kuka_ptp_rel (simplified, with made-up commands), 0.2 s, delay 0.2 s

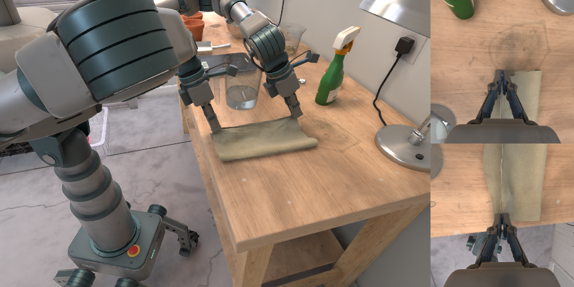R joints 122 -2 -106 109 -90 75 -96, 396 101 924, 36 -3 -93, 41 -89 18, 2. L joints 113 39 -110 101 -107 70 -88, 612 196 926, 48 7 -88, 40 -91 14, 1. Torso joints 276. Base. Camera 497 -423 1344, -14 73 -67, 98 18 -1

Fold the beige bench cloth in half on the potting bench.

R: PTP_REL {A1 -1.13, A2 -1.35, A3 -0.92, A4 -1.00, A5 -1.10, A6 -0.58, A7 0.64}
R: GRIP(0.0)
L: PTP_REL {A1 -0.95, A2 0.77, A3 -0.52, A4 0.45, A5 -1.24, A6 -0.88, A7 0.28}
L: GRIP(0.0)
